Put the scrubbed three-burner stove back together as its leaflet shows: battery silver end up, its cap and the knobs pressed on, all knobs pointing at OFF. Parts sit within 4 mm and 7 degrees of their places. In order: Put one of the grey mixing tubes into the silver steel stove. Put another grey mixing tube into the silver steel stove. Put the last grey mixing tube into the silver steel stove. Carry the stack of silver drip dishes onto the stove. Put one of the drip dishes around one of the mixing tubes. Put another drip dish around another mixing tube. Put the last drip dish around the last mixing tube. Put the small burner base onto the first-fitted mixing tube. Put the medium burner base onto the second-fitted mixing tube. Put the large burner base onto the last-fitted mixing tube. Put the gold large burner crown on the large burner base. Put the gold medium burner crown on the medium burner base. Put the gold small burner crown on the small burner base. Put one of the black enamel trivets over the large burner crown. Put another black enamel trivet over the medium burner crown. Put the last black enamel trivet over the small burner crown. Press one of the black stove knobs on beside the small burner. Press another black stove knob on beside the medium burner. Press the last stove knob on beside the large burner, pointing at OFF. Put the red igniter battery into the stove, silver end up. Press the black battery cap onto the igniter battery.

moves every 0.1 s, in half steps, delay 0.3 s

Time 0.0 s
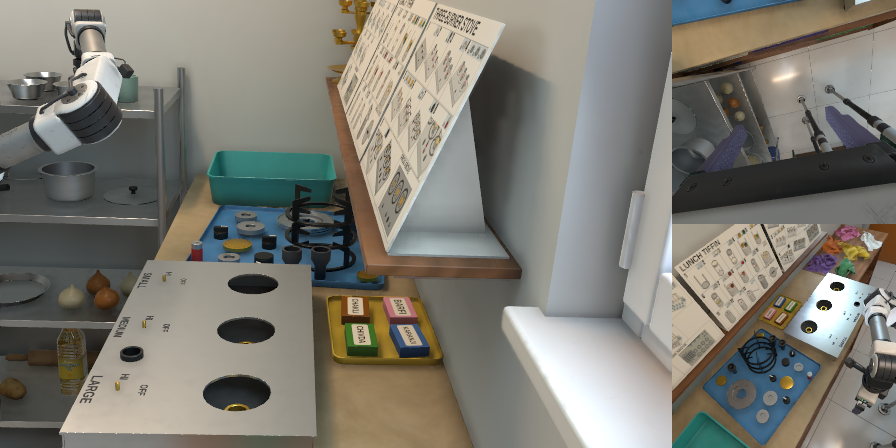C519 R369594660500600500502500400110e393565578

hold
B504502500
B514507500
B527514501
B540520501
B550525502
B555528502
B556529502
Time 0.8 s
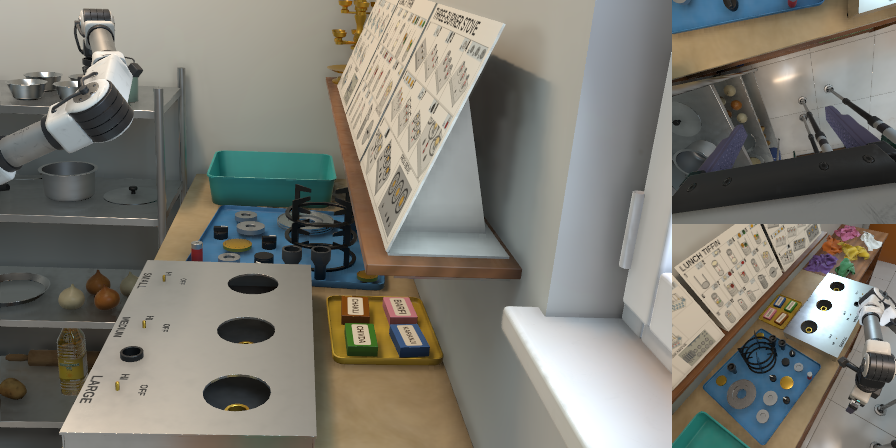C519 R376594664500600500502500400110e398565581

B553527501
B547523501
B536518501
B523512501
hold
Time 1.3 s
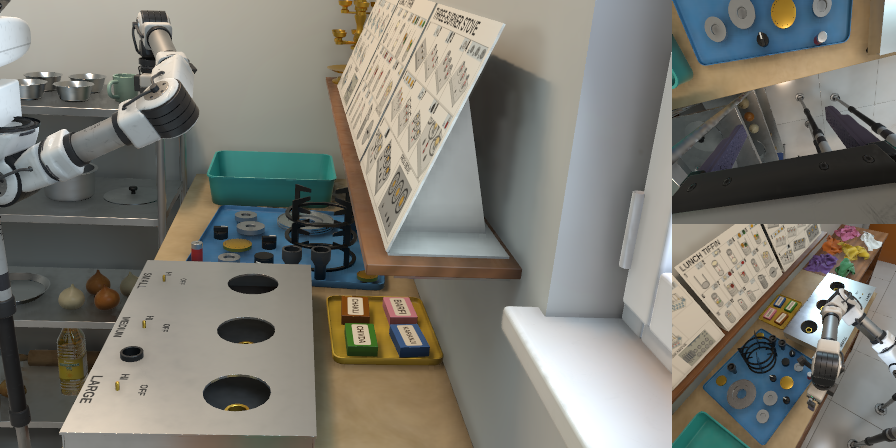C519 R403594679500600500503500400110e424565596

hold
hold
hold
hold
hold
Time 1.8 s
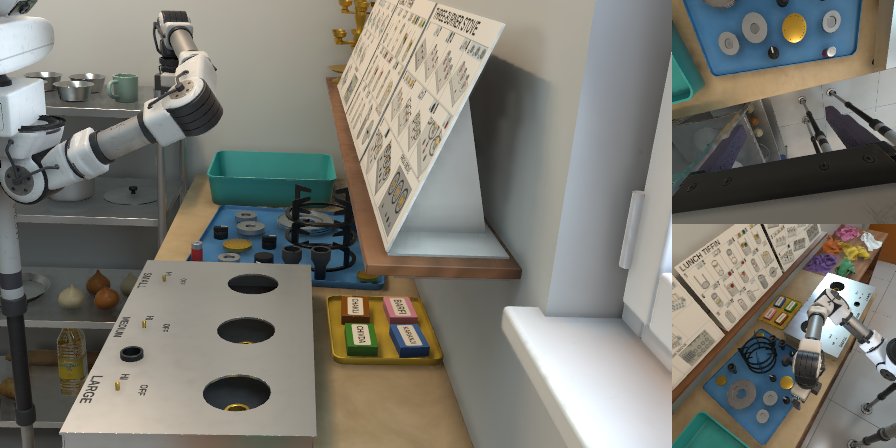C519 R410594684500600500503500400110e435565602

hold
R525498498
R555496495500502500500
R580496490500504500500
R593498489500506500500
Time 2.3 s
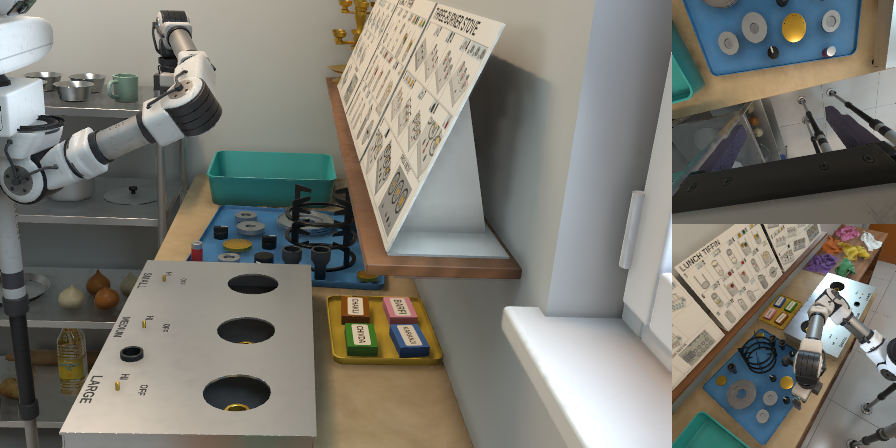C519 R410594684500600500503500400110e435565602

R601500491500506500500
R601500491500506500500e501508486
R601500489500506498500e491484486
R601500489500506498500e491482487
R599500489500506498500e496492499
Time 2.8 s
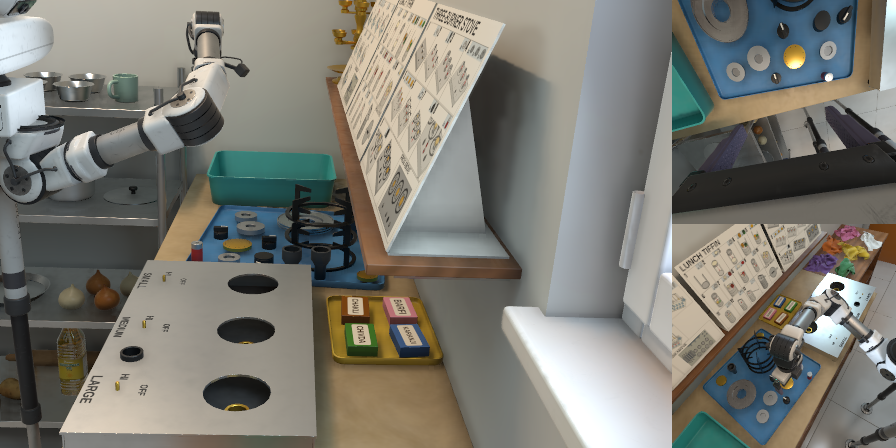C519 R432594682499600500499500400110e436569598

R595502492500506498500
R576510493
R552516496
R527514498
hold
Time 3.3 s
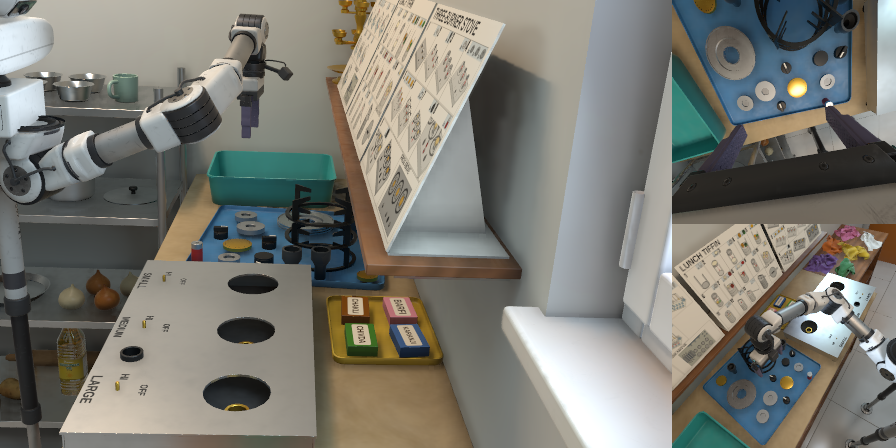C519 R457594679500600500494500400110e435567597

R500500500500500500500
hold
R500496500500500500460
R503472503500502498460
R511450505499504494460
R537472517499506485500
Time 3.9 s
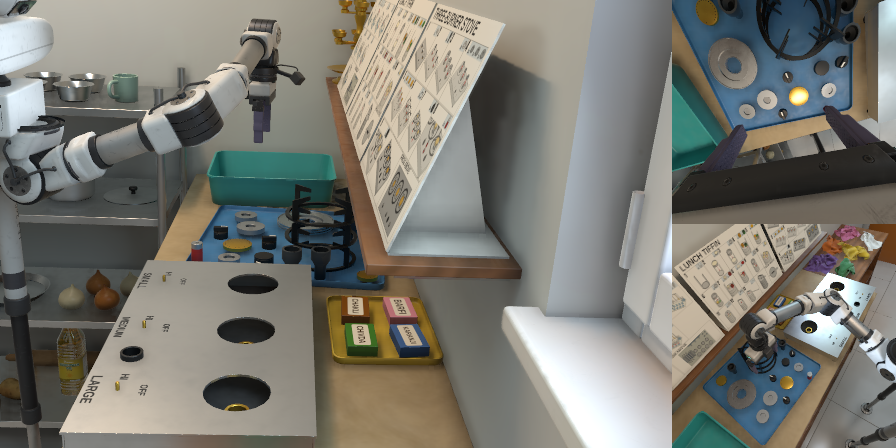C519 R462596678500600500494500400110e436569598

R563516527497510477463
R578558533496512472500
R579576531497514470500
R577582531497514470500
R575584530495514470500
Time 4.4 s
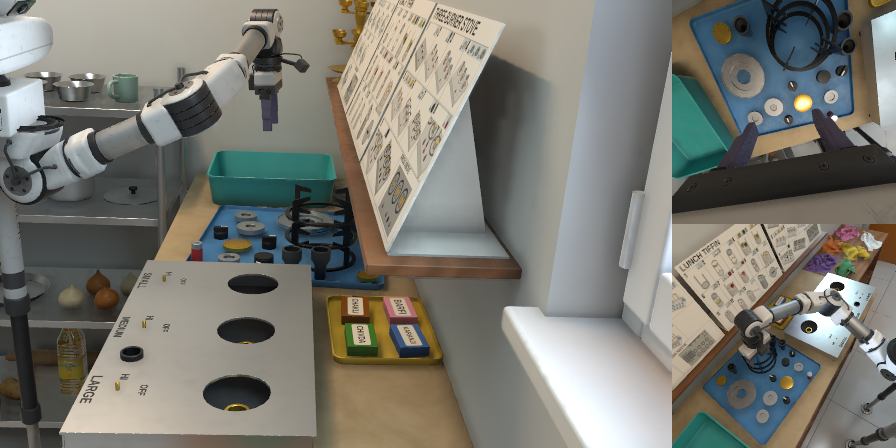C519 R469592681509600499490500401068e435565602

R575584530495514470500
R575584530495514470500
R575582528493514470500
R574582528492512471500
R574582524494508480500
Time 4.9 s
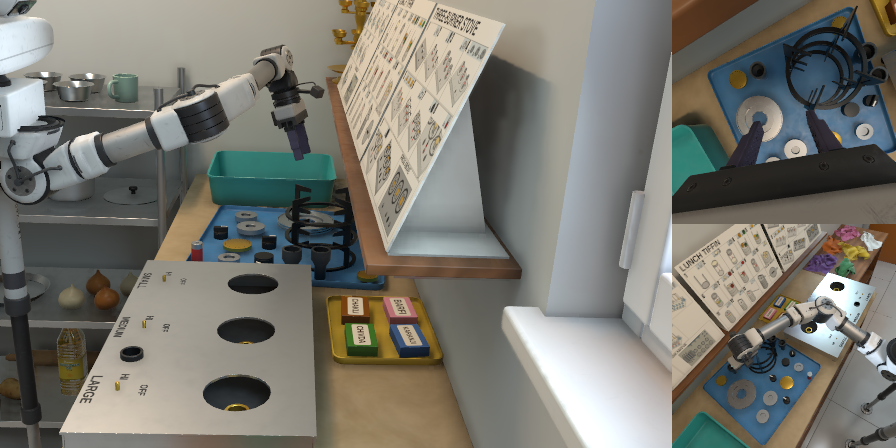C519 R488611689533594492478499403060e438571610

R571580521498506489500
R562570515499502494500
R547554511
R525530506
R510512502
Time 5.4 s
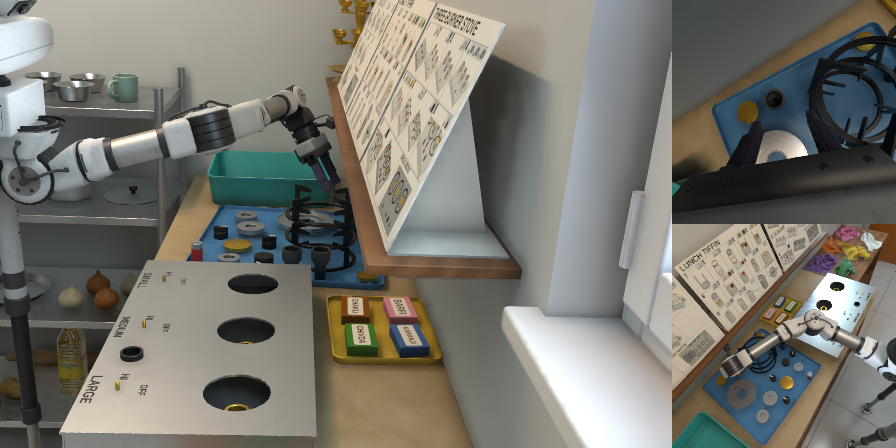C519 R507632695549586483469499405060e440581623

hold
hold
R509516496
R520532494502500500500
R529546492
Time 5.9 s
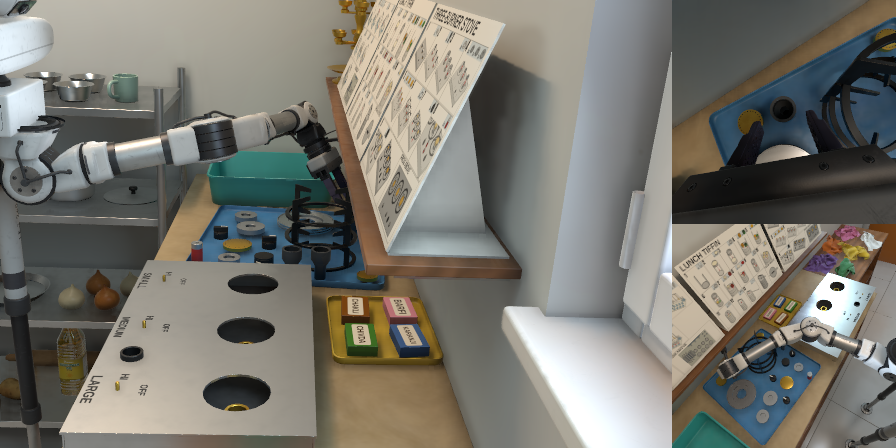C519 R513639696550585483469499405060e440586627

R527544492
R520536493
R516524494
R509514496
hold
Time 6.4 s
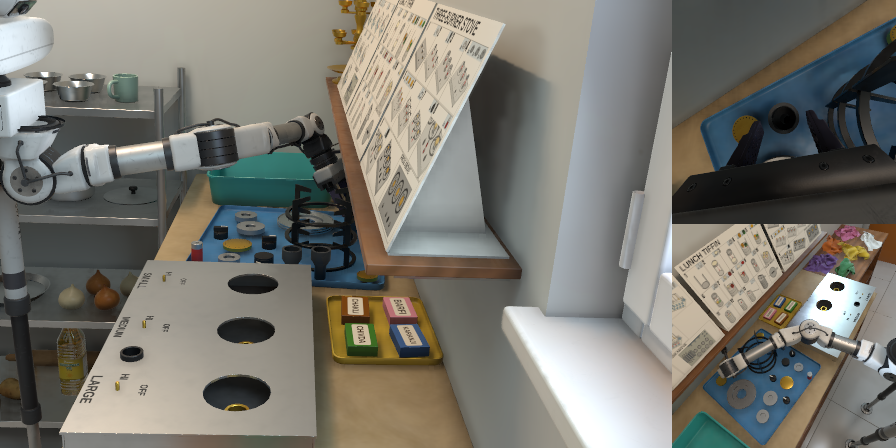C519 R518647695550585484469500405060e441591628

hold
hold
R500500500
R500500500500500500460
R500500500500500500460
R500500500500500500460
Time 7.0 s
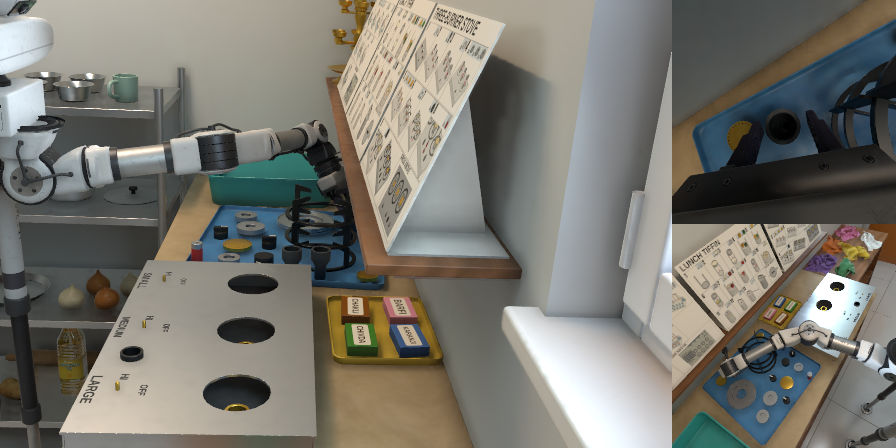C519 R520650694550585484469500405060e441593628

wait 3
R500500500500500500460
R500500500500500500460
R498496501500500500490
R483476502500500500490
R465452502500500500490
R442432503
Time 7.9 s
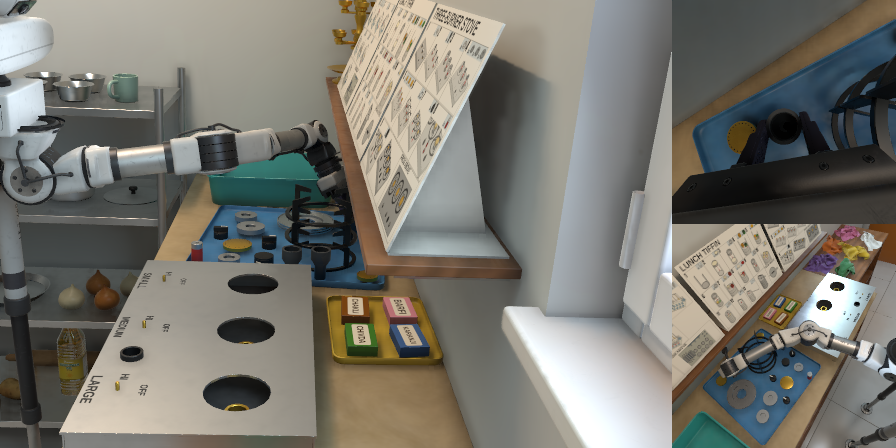C519 R520650694550585484469500405043e441593628

R425424503500498500500
R418422501500496500500e495452460
R415422496500494502500
R412426489500494502500
R412428483500494500500
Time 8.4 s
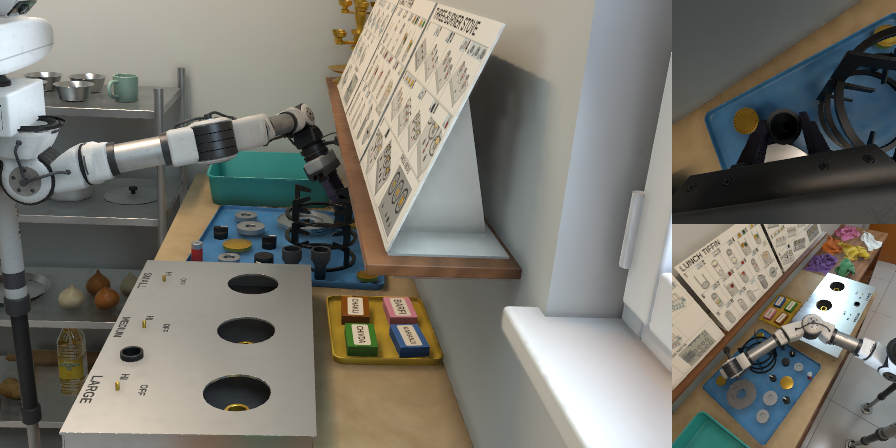C519 R509638695551585484469501405043e441584622

R412434471500494500500
R416442457500494502500
R426464433500494502500
R438486413500494502500
R450502400500496500500
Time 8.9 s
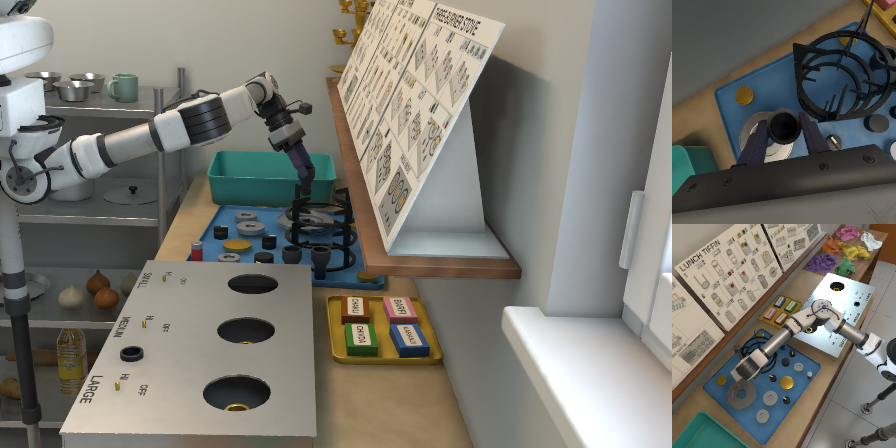C519 R487620691552585487475501403043e438572610

R455508395500496502500
R460510392500494502500e467508387
R464510391500494502500
R469512390500494500500
R475512389498494500500
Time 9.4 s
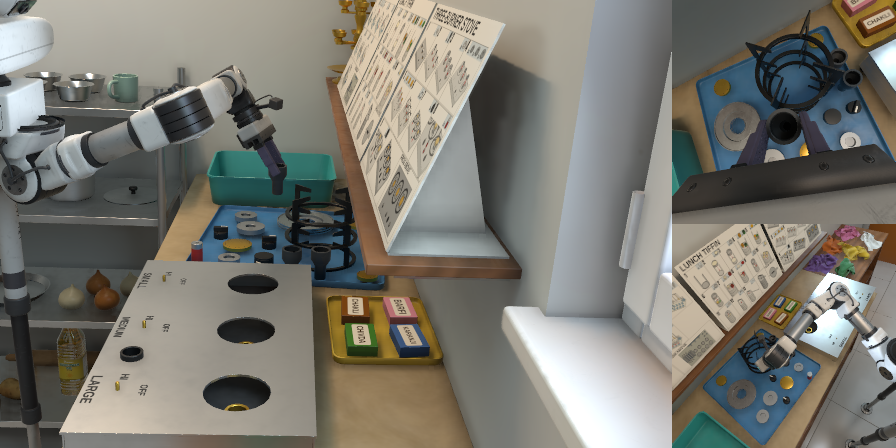C519 R472616670552585490480501402043e432566586

R482512387500494500500
R488510386500494502500
R494508386500494502500
R496510386e418542406
R498510387500496500500
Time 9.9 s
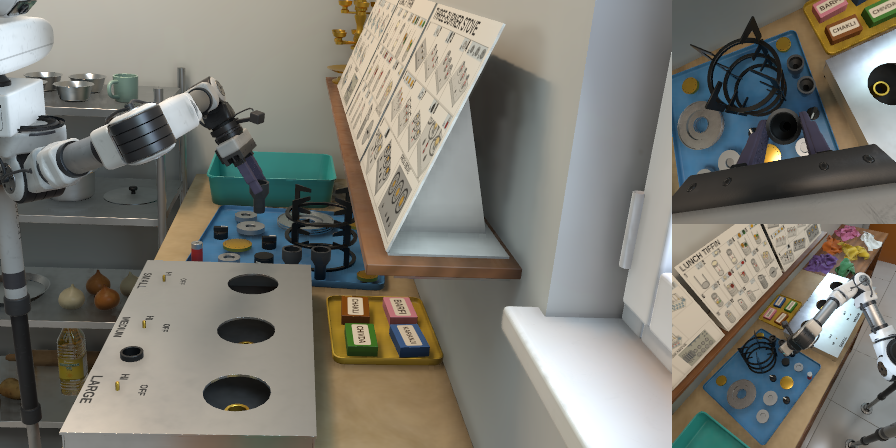C519 R464618643552585493486501401043e419570557

R500510387500494500500
R502512387500494500500
R504516388500494500500
R509526393
R514536400498498500500
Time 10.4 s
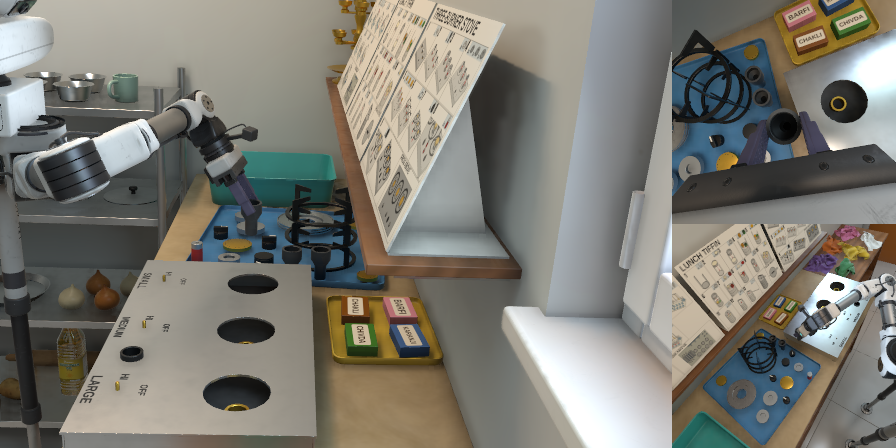C519 R463621614552586496491501400043e397581534

R515542421
R513538444
R509524471
R504510491500500500500
R500500500
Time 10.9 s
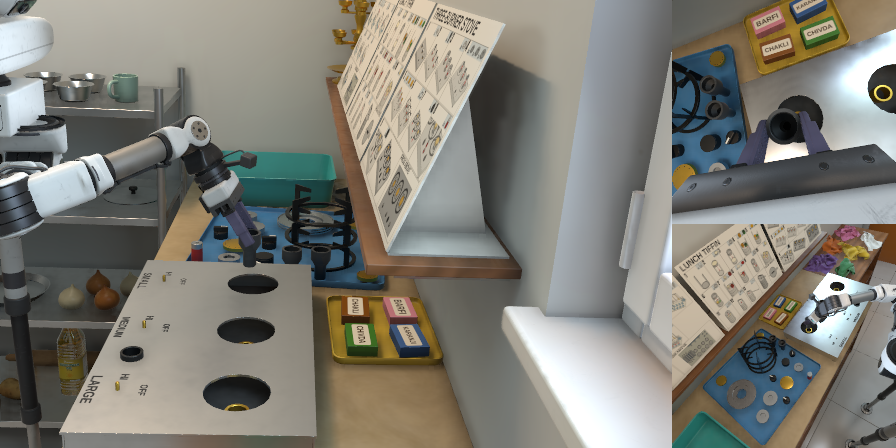C519 R466628588552585498494501400043e376593523

hold
hold
hold
R502526499
R507552498e499534496
R504562499499500498500e500542498
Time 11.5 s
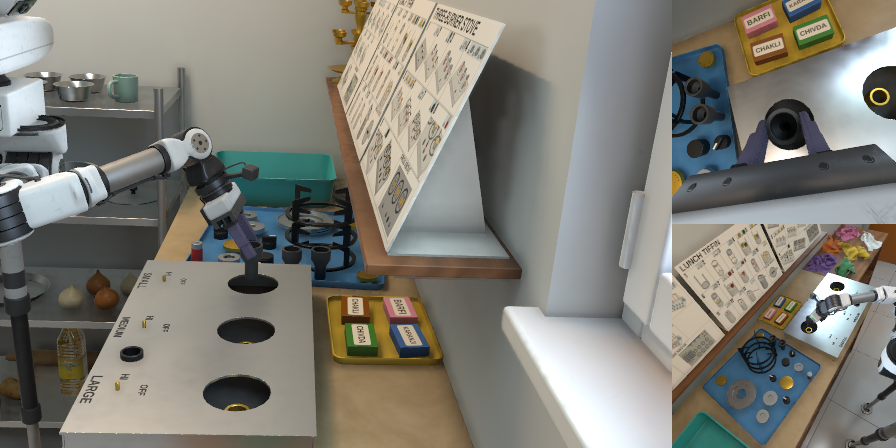C519 R467632584552585498494501400043e374595522

R502552500e497530497
R500536500e498516500
R500524500e500514498
R500518500
R498518500
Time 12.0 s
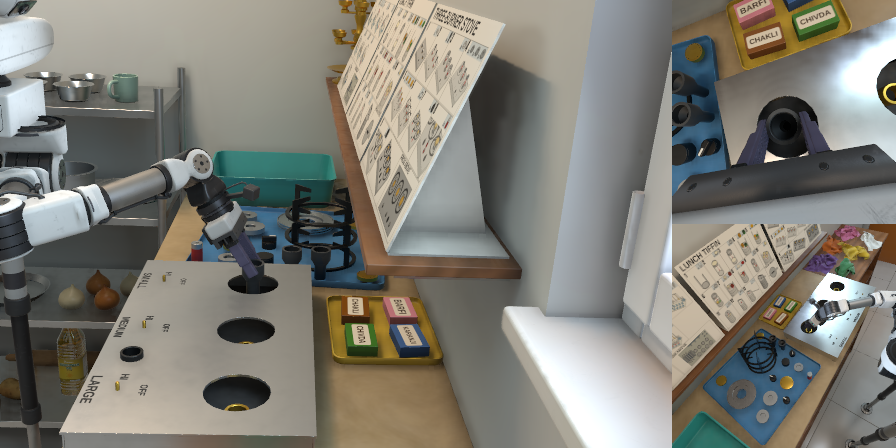C519 R468642584553585497494500400043e374602521

hold
R500502500
hold
hold
R500502500500500500517
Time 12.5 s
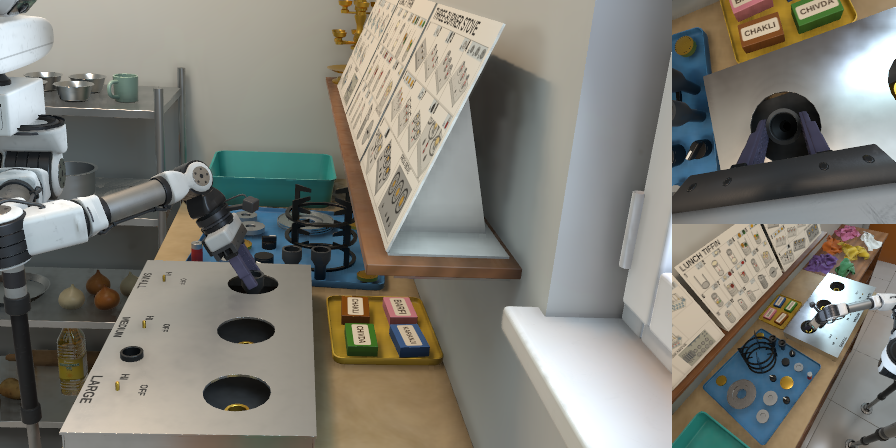C519 R467647584553585497494500400043e373604521

hold
hold
hold
hold
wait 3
R502482500
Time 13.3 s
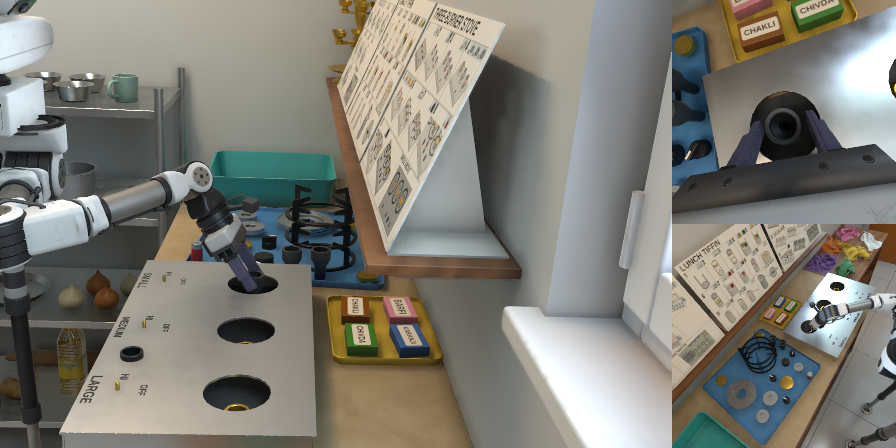C519 R468647584553585497494500400060e373604521

R501452502501502502500
R503432505501510504500
R504434507502522511500
R508448510501532513500
R507462512503538515500
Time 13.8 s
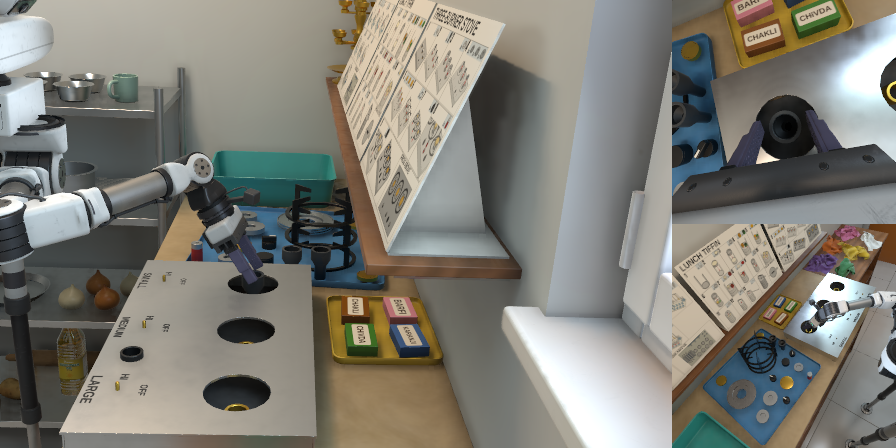C519 R468641584552585497493501400060e374602521

R509474514505538515500
R510484519505538514500
R511492523505538514500
R510500527507538514500
R512504528509538514500e556496532
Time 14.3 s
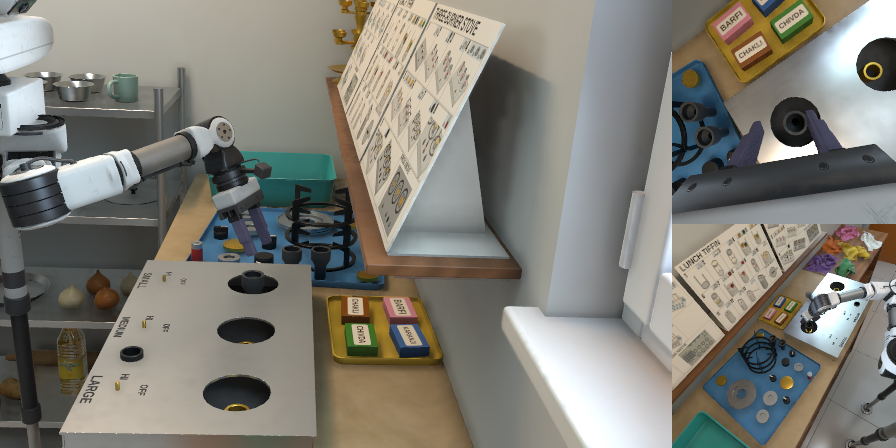C519 R470630587539591486464501407060e387589527

R512508528509538513500
R512508528509538513500
R511508529510538511500
R511508529512538511500e534488529
R511508529512536509500e525474526
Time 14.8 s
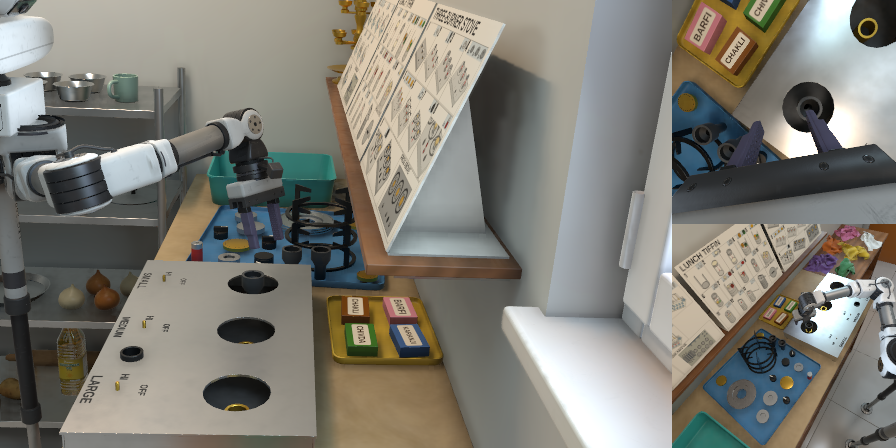C519 R473631594522596482435500424060e401585535

R513506530512536509500e525478526
R513506532515538508500
R513508530515538508500
R515506530515538506500
R517506531515536506500
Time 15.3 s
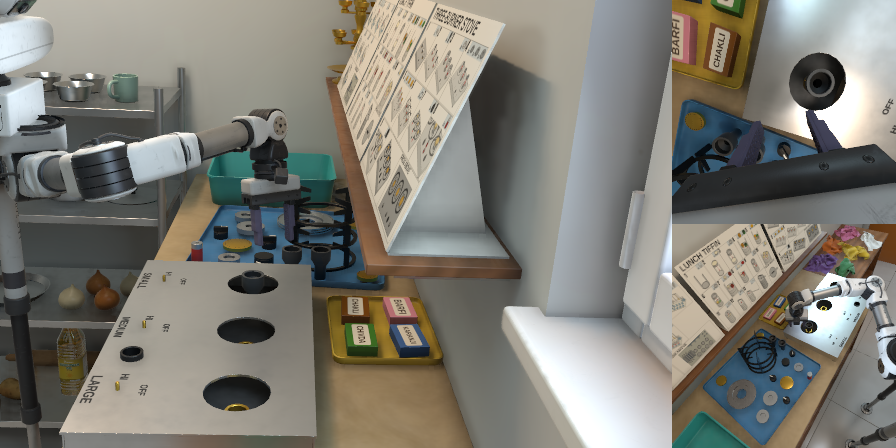C519 R476633601508599486414500449060e410581542

R518506529516538504500
R518506529516538504500
R520506529514538501500
R520506529514536501500
R522506530516536500500
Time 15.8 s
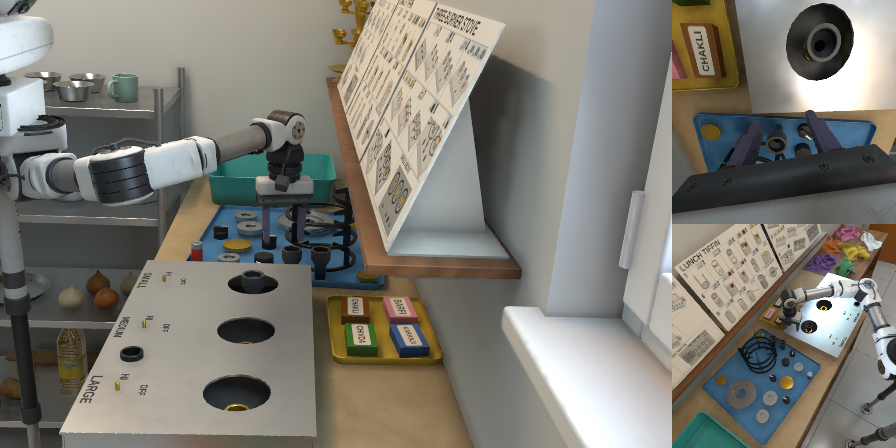C519 R480634609500600498402500481060e415584546

R522506528517538498500
R522506528515538497500
R524506528515538497500
R524506528515538495500
R526506527516538494500
